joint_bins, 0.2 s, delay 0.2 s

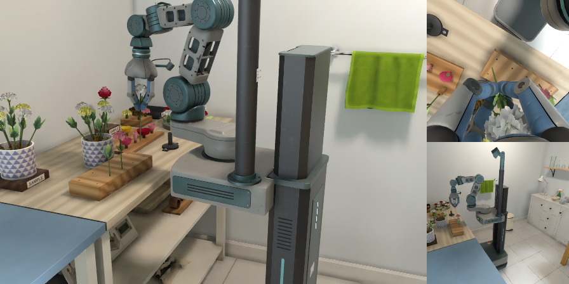R joints 14 -1 -30 137 -9 72 -84, 410 -61 1031, 4 4 -100, 19 98 5, 0, tips 0 -6 156, 8 0 158, 0 9 159, -7 0 157. Torso joints 584. Base. Camera -454 1178 1385, 41 -86 -31, -90 -43 1

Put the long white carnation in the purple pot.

129 134 112 127 117 131 158 0 128 128 128 128 128 128 128 128 128 128 128 128 128 128 128 128
